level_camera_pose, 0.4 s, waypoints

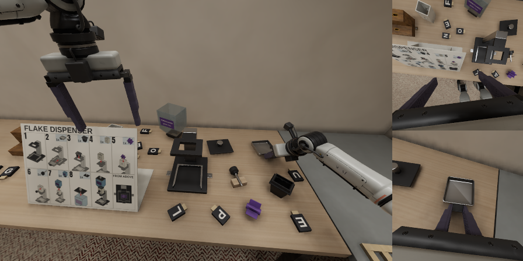R 365 542 522, -6 83 56, 99 0 12, 31. L -228 221 334, 0 100 0, 98 0 19, 128. Base. Camera 561, 0 59 80, 100 0 0
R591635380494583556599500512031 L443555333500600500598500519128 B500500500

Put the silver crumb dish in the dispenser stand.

R591629380494583556599500511000
